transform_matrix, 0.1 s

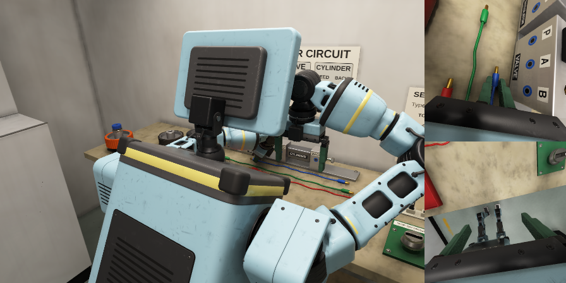R 338 -137 266, 0 0 -100, 0 -100 0, 110. L 710 212 20, 27 50 -82, 95 -1 30, 15. Base. Camera -347 -403 647, 71 59 -40, 61 -79 -7
right matrix: 1.000 0.000 0.001 0.338 0.000 -1.000 0.000 -0.137 0.001 0.000 -1.000 0.266; gripper: 0.110
left matrix: -0.144 0.953 0.268 0.710 0.865 -0.011 0.501 0.212 0.480 0.304 -0.823 0.020; gripper: 0.015
base: 0.000 0.000 0.000

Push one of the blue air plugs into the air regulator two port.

right matrix: 1.000 0.000 0.000 0.339 0.000 -1.000 0.000 -0.136 0.000 0.000 -1.000 0.265
left matrix: -0.140 0.952 0.271 0.712 0.867 -0.014 0.498 0.212 0.478 0.305 -0.824 0.015; gripper: 0.000
